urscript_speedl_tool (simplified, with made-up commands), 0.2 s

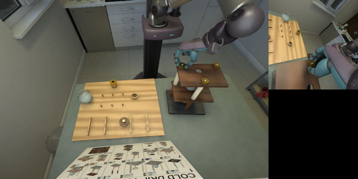R 196 386 402, 0 100 0, -76 0 66, 20, tips 14 29 124, 24 64 125, 7 65 126, -10 43 56, -22 42 51. Base. Camera 662, -4 82 58, 100 5 0

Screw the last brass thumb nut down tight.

speedl(in_tool([-0.004, 0.000, -0.008, 0.00, -0.01, -1.14]), a=5)
rq_move(190)
set_thumb([-0.005, -0.043, 0.006])
set_index([0.002, 0.030, 0.003])
set_middle([0.000, 0.034, 0.006])
set_ring([0.000, 0.000, 0.000])
set_little([0.000, 0.000, 0.000])
set_base([0.000, 0.000, 0.00])
